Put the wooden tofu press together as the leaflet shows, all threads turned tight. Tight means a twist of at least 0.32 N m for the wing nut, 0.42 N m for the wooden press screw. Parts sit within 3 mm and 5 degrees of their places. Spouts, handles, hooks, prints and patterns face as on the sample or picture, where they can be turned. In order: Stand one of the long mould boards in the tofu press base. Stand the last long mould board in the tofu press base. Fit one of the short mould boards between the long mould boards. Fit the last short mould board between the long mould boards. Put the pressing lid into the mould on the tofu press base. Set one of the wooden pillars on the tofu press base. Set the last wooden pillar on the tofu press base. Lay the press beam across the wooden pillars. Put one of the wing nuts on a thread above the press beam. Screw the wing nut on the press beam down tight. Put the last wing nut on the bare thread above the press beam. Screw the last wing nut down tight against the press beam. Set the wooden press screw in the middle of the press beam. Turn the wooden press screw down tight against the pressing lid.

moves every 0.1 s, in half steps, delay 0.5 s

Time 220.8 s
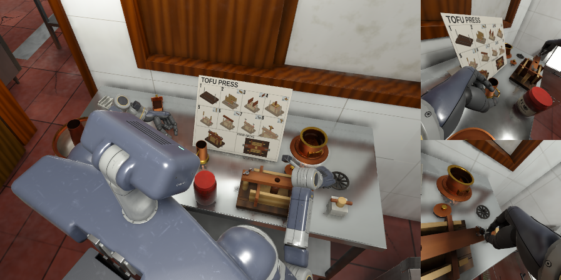C552 R593753393508600504579491560000t516540624i517554625m506545562r490543556l478542551e555734303 L454745447550565443425500434005t515468625i516439625m506456574r490460566l478461560e381718388

R498504499
hold
hold
R498500496500516500500
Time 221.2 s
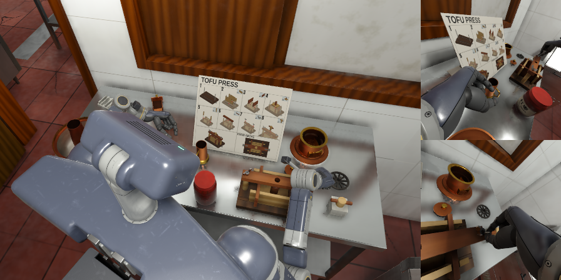C552 R593755393509600504579491560000t515540624i517554625m506545562r490543556l478542551e554734302 L454745447550565443425500434005t515468625i516439625m506456574r490460566l478461560e381718388

R496500495500530500500
R495500497500536500500
R493500496500538500500
R493500496500538500500
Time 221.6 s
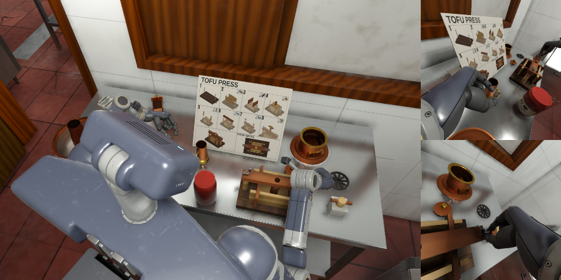C552 R593755393509600504579490560000t516541624i517555625m506545562r490543556l478542551e554735302 L454745447550565443425500434005t515468625i516439625m506456574r490460566l478461560e381718388

R493498496500534500500
R495498497500520500500e510490519
hold
hold
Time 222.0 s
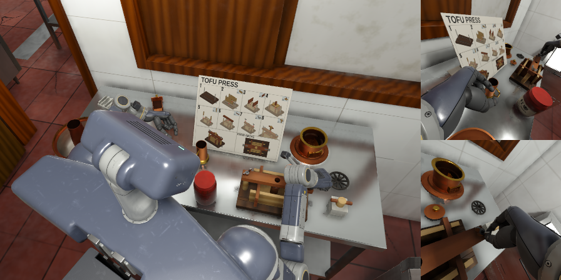C552 R592755393509600503590490542000t515541624i517555626m506545562r490543556l478542551e553734306 L454745447550565443425500434005t515468625i516439625m506456574r490460566l478461560e381718388

R499500497499500502500t503507498i501491497
Rt501502499i500497499
R499500497501500503500t500499500i500501500
R501500498500500504500t500498500i500502500
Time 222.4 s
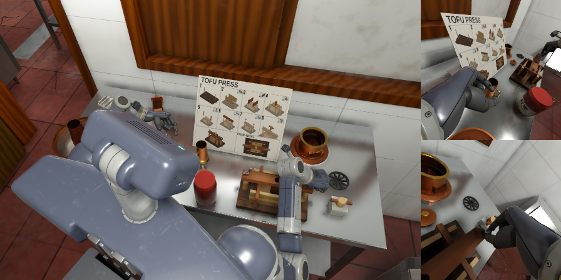C552 R591755392510600501597490523000t515541624i517555626m506545562r490543556l478542551e554733311 L454745447550565443425500434005t515468625i516439625m506456574r490460566l478461560e381718388

R504500498500500504500t500497500i500503500
R505500498501500503500t500496500i500504500
R507500499501500503500t500487500i499511499m500499505r500498504l500499502
R507500499t500480500i499518499m500498507r500499504l501498506
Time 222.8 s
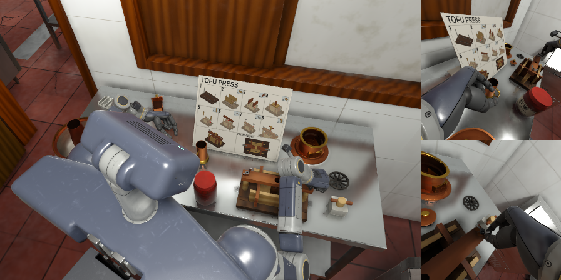C552 R591755392508600500597492523000t515540624i517556626m506545562r490543556l478542551e554733311 L454745447550565443425500434005t515468625i516439625m506456574r490460566l478461560e381718388

R505500498501500503500i499515500m500499504r500498507l500499504
R505500498501500503500i499508500m500500506
R507500499501500503500m500500505r500500503l500500502
R507500499501500503500m500500505r500500502
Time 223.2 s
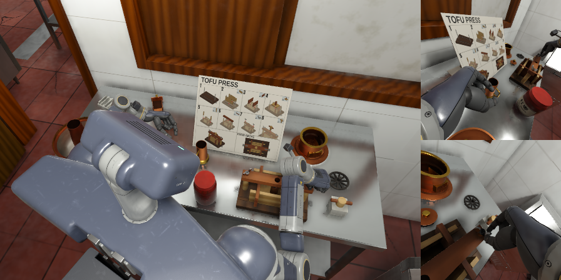C552 R592755393506600500597494523001t515536624i517560626m506545563r490543556l478542551e555732312 L454745447550565443425500434005t515468625i516439625m506456574r490460566l478461560e381718388

R505502498501500503500r500500502
R505502498498500503500r500500502l500500502
R507500499
R503500502501500503500
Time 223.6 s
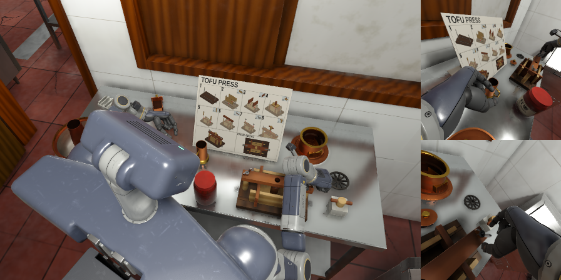C552 R593755393504600500597496523027t515518624i515576625m506544572r490540563l478540556e556732312 L454745447550565443425500434005t515468625i516439625m506456574r490460566l478461560e381718388

R491500511501496503500l501499501
R483500522502490501500
R487500532501488498500
R495500536500490500500
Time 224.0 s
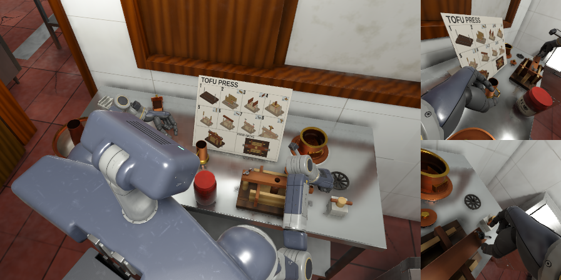C552 R594756393501600499597499523028t515517624i515576625m506544574r490540565l478540559e556731313 L454745447550565443425500434005t515468625i516439625m506456574r490460566l478461560e381718388

R511498534500490500500
R525498528500490500500
R535498515502490501500
R539500499502488501500
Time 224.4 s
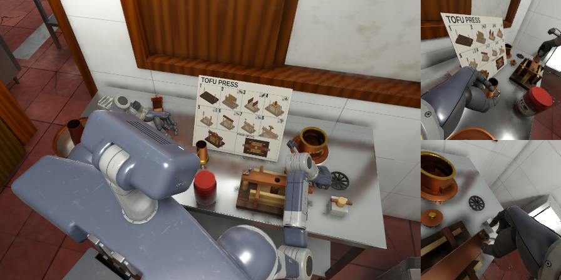C552 R592756397500600500596500528028t515517624i515576625m506544574r490541566l479539560e557730315 L454745447550565443425500434005t515468625i516439625m506456574r490460566l478461560e381718388

R538500482501488498500t501504500
R530498471501490498500t500505500
R515500462500490500500t499506500e504508465
R501500457500490500500t497505500
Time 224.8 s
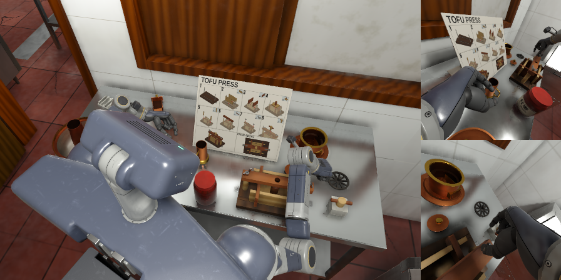C552 R596756405500600500593500536031t515514624i515576625m506544574r490540566l479539560e560726320 L454745447550565443425500434005t515468625i516439625m506456574r490460566l478461560e381718388

R486500460500490500500
R470502467500488500500t495500499
R461504480500488500500
R456502496500488500500t497496500
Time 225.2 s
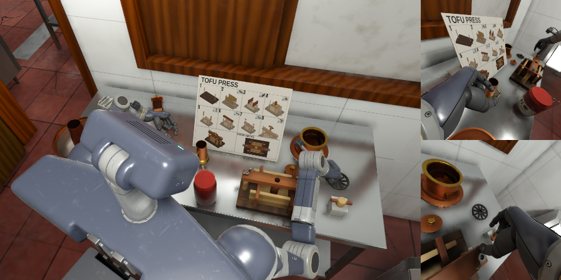C552 R602756402501600500590499543029t518516625i515576625m506544574r490540566l479539560e561727316 L454745447550565443425500434005t515468625i516439625m506456574r490460566l478461560e381718388

R459500516500488500500t500495500
R467500530499490502500t501495501
R481500538499490502500t502495501
R495498541502490501500t503496501
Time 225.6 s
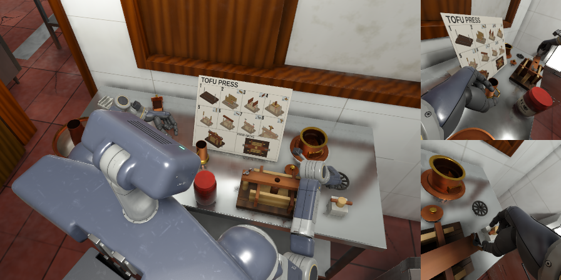C552 R598756395501600500587499550023t514522624i515576625m506544574r490540566l479539560e559730309 L455745447550565443425500434005t515468625i516439625m506456574r490460566l478461560e381718388

R512498536503490499500
R523498529500490500500t506499500
R534498517500488500500t506502500
R539498504503488499500t505505500
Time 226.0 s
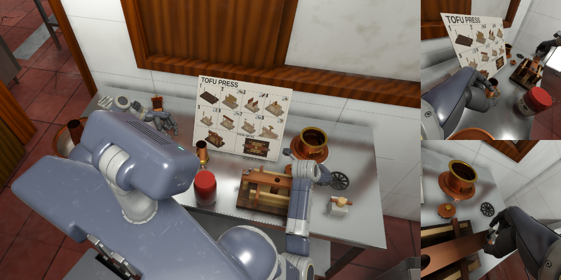C552 R591756399500600500582500557026t511519624i515576625m506544574r490540566l479539560e557732309 L454745447550565443425500434005t515468625i516439625m506456574r490460566l478461560e381718388

R538500485503490499500t503507500e516492484
R530500471500490500500t501508500
R517498462500490500500t498508499
R504500456500490500500t495507499
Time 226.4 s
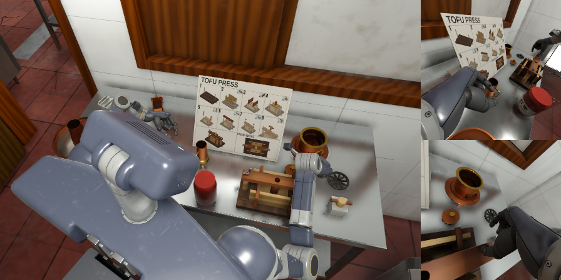C552 R594756407500600499577500564034t514511625i515576625m506544574r490540566l479539560e560728315 L454745447550565443425500434005t515468625i516439625m506456574r490460566l478461560e381718388

R490502457500490500500t493504499
R476502461500490500500t491500500
R463502477500488500500t494496500
R456502493500488500500t497495501
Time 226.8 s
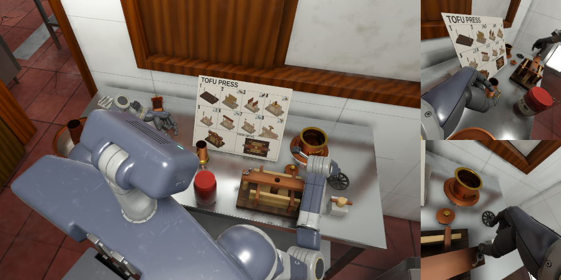C552 R600756404500600500572500570029t522516625i515576625m506544574r490540566l479539560e563726312 L454745448550565443425500434005t515468625i516439625m506456574r490460566l478461560e381718388

R458500513500488500500t499494501
R464500528500490500500t501494501
R479500537500490500500t503495501
R493500540500490500500
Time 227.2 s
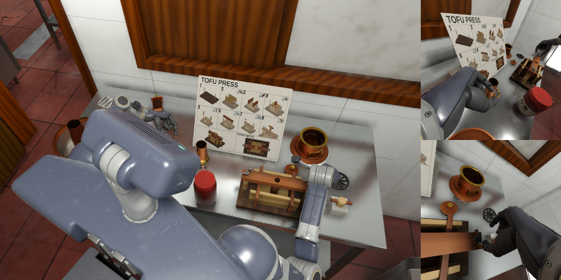C552 R596756396500600501565499576022t513523623i515576625m506544574r490540566l479539560e559731304 L455745447550565443425500434005t515468625i516439625m506456574r490460566l478461560e381718388

R509498537500490500500t506498500
R522498531502488501500t507501500
R531498518502490501500t506504500
R539498504500490500500t504507500
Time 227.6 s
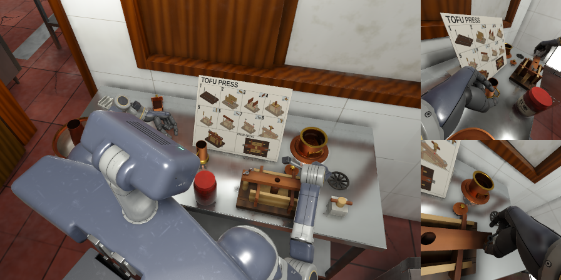C552 R589757402501600500559499581028t510517624i515576625m506544574r490540566l479539560e559731307 L455745447550565443425500434005t515468625i516439625m506456574r490460566l478461560e381718388

R537498487501490498500t502509500e519486490
R532498472503490499500t499510499
R520500461500490500500t497508499
R508500454500488500500t494505499
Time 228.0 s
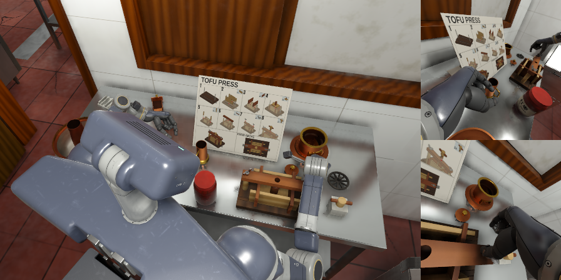C552 R592757408500600500552500585035t515510625i515576625m506544574r490540566l479539560e562727311 L454745447550565443425500434005t515468625i516439625m506456574r490460566l478461560e381718388

R491502456500488500500t492501500
R476504461500490500500t492497500
R463502477500490500500t496495501
R456498493500488500500t498494501
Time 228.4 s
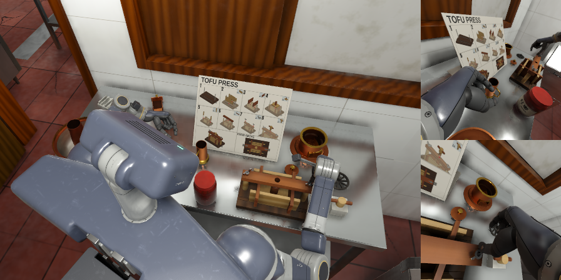C552 R598757406500600501546499589026t522519624i515576625m506544574r490540566l479539560e565725310 L454745448550565443425500434005t515468625i516439625m506456574r490460566l478461560e381718388

R457498510500488500500t501494501
R464500523500490500500t502495500
R477500533500490500500t504496500
R489498540500488500500
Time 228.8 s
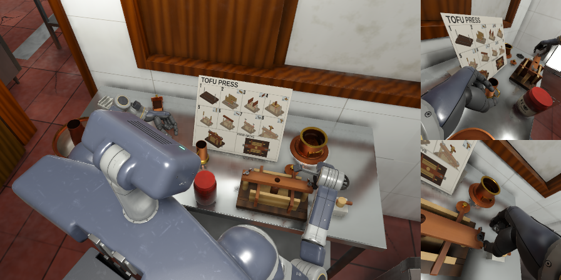C552 R595757398500600501539499592022t513523623i515576625m506544574r490540566l479539560e563728303 L455745447550565443425500434005t515468625i516439625m506456574r490460566l478461560e381718388

R506498538500488500500t506500501
R521498532502490501500t506503501
R533498519502490501500t505505500
R536498505500490500500t503508500
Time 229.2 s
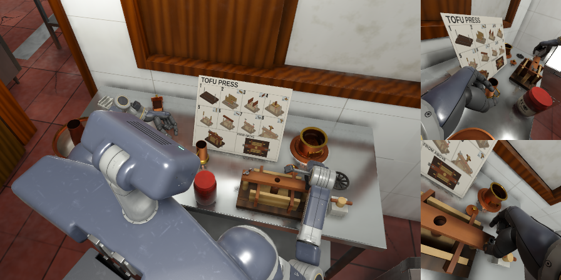C552 R587757402501600500530499596030t510515624i515576625m506544574r490540566l479539560e561729305 L455745447550565443425500434005t515468625i516439625m506456574r490460566l478461560e381718388

R537498487501490498500t500509499
R534498473501490498500t497509499
R524498461500490500500t494507499e508498474
R510500455500490500500t493503500e502504469
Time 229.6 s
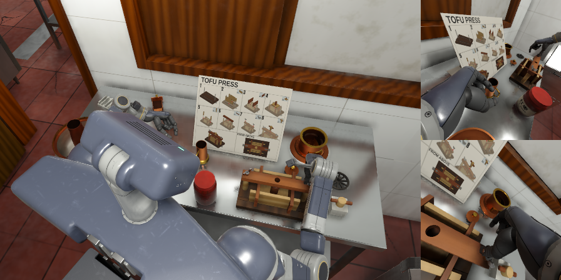C552 R589757409500600500522500598035t516510625i515576625m506544574r490540566l479539560e565725310 L454745447550565443425500434005t515468625i516439625m506456574r490460566l478461560e381718388

R492502454500488500500t494498500
R474502460500488500500t496496500
R462500474500490500500t497494501
R458498490500490500500t499494501
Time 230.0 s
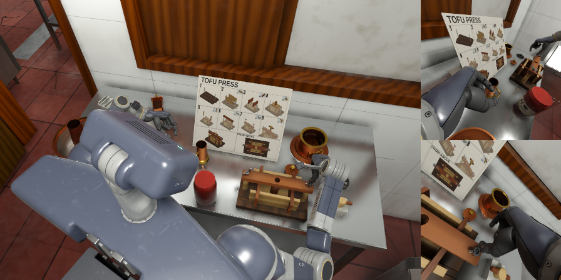C552 R595757407500600500514500599024t521521624i515576625m506544574r490540566l479539560e567723310 L454745447550565443425500434005t515468625i516439625m506456574r490460566l478461560e381718388

R471500498t501494501
R489500499499498502500t503495501
Rt505496500
hold
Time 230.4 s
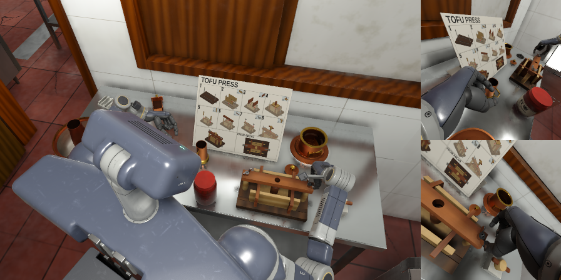C552 R592757398501600501505499600023t512522624i515576625m506544574r490540566l479539560e565726302 L455745447550565443425500434005t515468625i516439625m506456574r490460566l478461560e381718388

Rt504499500
Rt503501500
R498498499t501502500
Rt499503500
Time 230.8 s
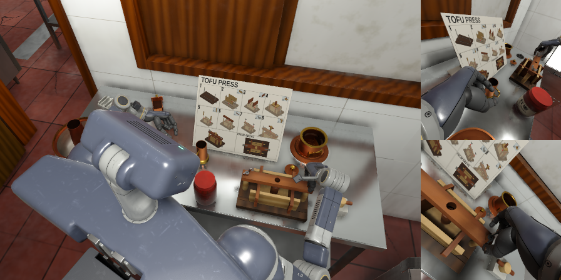C552 R588757398500600500502500600029t512516625i515576625m506544574r490540566l479539560e564727302 L454745447550565443425500434005t515468625i516439625m506456574r490460566l478461560e381718388

hold
Rt499503500
hold
Rt500504500
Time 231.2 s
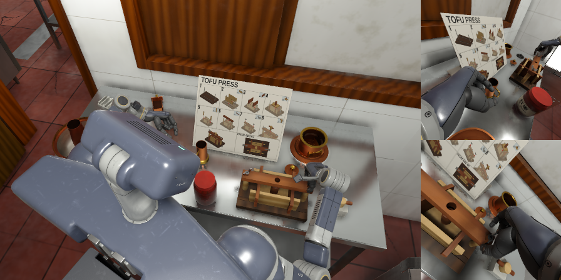C552 R588757398500600500502500600030t516515624i515576625m506544574r490540566l479539560e564727302 L454745447550565443425500434005t515468625i516439625m506456574r490460566l478461560e381718388

R492498507500498500500
R477500517500492500500
R475498527500490500500t500505499
R486498536501490498500t500506499
R496498532503492499500t500507499
R500498516502496501500t499508499
hold
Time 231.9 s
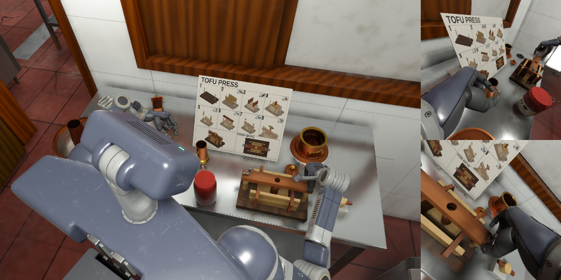C552 R587757399500600500502500600030t515515625i515576625m506544574r490540566l479539560e564727303 L454745447550565443425500434005t515468625i516439625m506456574r490460566l478461560e381718388

Rt498511499
Rt498512499
R506498510t498512499
R515496522t498513499
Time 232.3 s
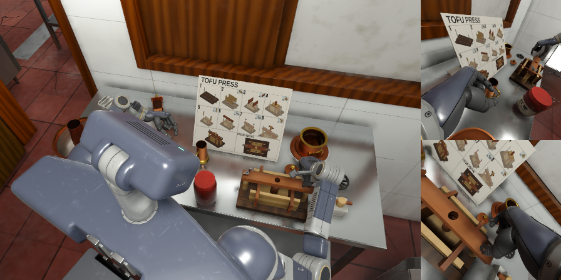C552 R584757405500600500495500600032t516513624i515576625m506544574r490540566l479539560e565725307 L454745447550565443425500434005t515468625i516439625m506456574r490460566l478461560e381718388

R524496523
R534498517t495515498
R534498510t492518497
Rt489520497
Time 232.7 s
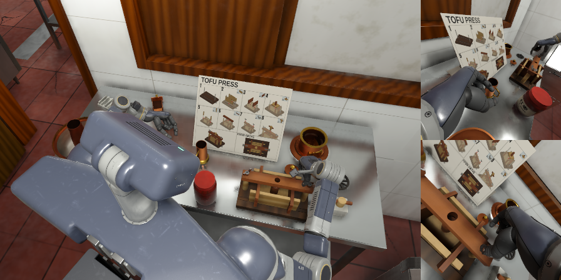C552 R584757405500600500495500600031t516513624i515576625m506544574r490540566l479539560e566725308 L454745447550565443425500434005t515468625i516439625m506456574r490460566l478461560e381718388

R519496506t487521497
Rt486522497
Rt485523496
Rt483524496
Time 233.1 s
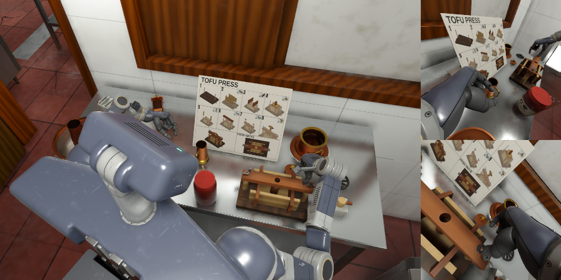C552 R587757408499600499495500600035t524510625i515576625m506544574r490540566l479539560e567722312 L454745447550565443425500434005t515468625i516439625m506456574r490460566l478461560e381718389

R506496501t485507499i500493500
R486496492t488502500i500489500e497508485
R476492489t490501500i500489500
R485482489t495506500i500499500
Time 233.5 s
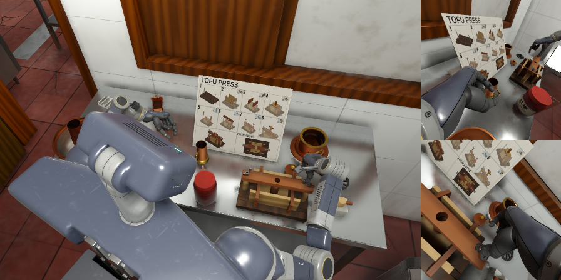C552 R588757408499600499495501600034t527510624i515576625m506544574r490540566l479539560e568721312 L454745447550565443425500434005t515468625i516439625m506456574r490460566l478461560e381718389

R496472491500500500500t499519498i502490497m500500498r500500498l500500498
R501470489500508500500t502533492i504477490m500500497r500500497l500500497
R505474482501512498500t503541485i506467483m500500497l501500497
R515486469500514500500t503534485i505472485m500500497r500500497l501501497
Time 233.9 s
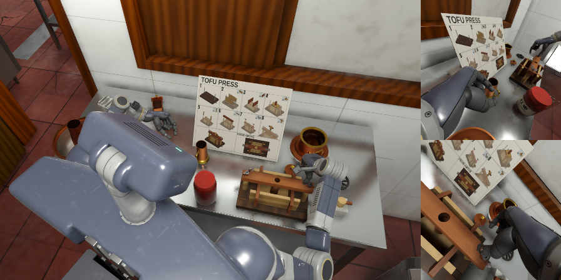C552 R586757408499600500495500600030t520511624i515570625m506544574r490540566l479539560e567723310 L454745447550565443425500434005t515468625i516439625m506456574r490460566l478461560e381718389

R520496461500514500500t502522490i503482491m500500497r500500497
R522500457500514500500t498491505i497515508m500500504r500500504l500500503
R515508465500514500500t499489504i497517507
R509516480500514500500t499495502i498511504m500500502r500500502l500500502
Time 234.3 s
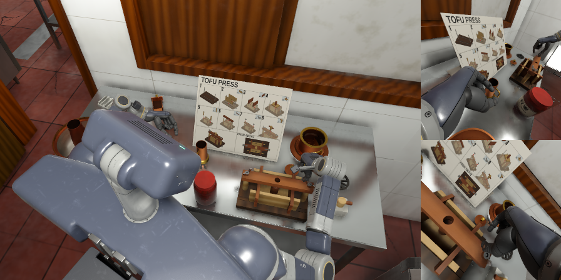C552 R585752406500600501499499600000t517536620i518549619m507544572r490540563l479539557e567723308 L454745447550565443425500434005t515468625i516439625m506456574r490460566l478461560e381718388

R502522492500514500500t500497501i499506501m500500501r500500501l500500501
R500524496500514500500
R499522497500526500500t500500501
R499512497498552499500e482514504
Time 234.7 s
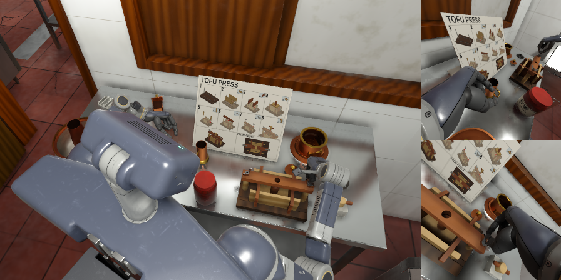C552 R589751399500600501508499600000t516538621i518549621m507544570r490540562l479540556e566725303 L454745447550565443425500434005t515468625i516439625m506456574r490460566l478461560e381718388

R498502499498570499500t500501500
R498498499500576500500
R498498499500576500500t500501500
R499498497501578498500
